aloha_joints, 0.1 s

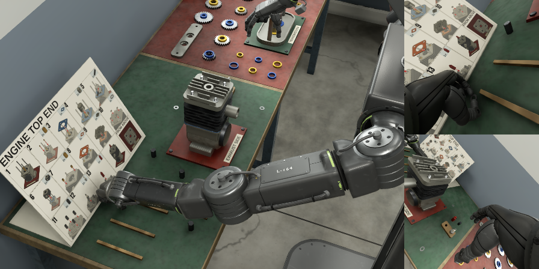R joints 119 82 -115 128 75 -59 36, 455 -289 1065, -1 0 -100, 97 26 -1, 74, tips 12 -4 105, 20 83 105, 5 83 106, -8 34 55, -18 33 50. L joints 66 27 -93 35 113 -32 -38, 676 253 798, 0 0 -100, -87 50 0, 5, tips 15 -26 90, 16 -49 92, 5 -37 55, -8 -34 50, -18 -34 44. Torso joints 757. Base. Camera 150 930 1954, 26 -63 -73, -92 -38 1
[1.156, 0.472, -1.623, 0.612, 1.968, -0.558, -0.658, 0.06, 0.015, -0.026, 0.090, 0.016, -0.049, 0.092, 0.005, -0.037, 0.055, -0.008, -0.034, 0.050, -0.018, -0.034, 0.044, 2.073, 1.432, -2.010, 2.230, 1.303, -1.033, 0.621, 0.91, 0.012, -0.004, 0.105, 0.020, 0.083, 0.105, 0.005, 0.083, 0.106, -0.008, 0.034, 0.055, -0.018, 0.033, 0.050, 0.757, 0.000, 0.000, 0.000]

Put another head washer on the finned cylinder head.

[1.181, 0.501, -1.649, 0.673, 1.943, -0.553, -0.600, 0.00, 0.015, -0.030, 0.088, 0.016, -0.044, 0.089, 0.005, -0.037, 0.055, -0.008, -0.035, 0.049, -0.018, -0.034, 0.044, 2.073, 1.432, -2.010, 2.230, 1.303, -1.033, 0.621, 0.91, 0.012, -0.004, 0.105, 0.020, 0.082, 0.105, 0.005, 0.083, 0.106, -0.008, 0.034, 0.056, -0.017, 0.033, 0.050, 0.757, 0.000, 0.000, 0.000]
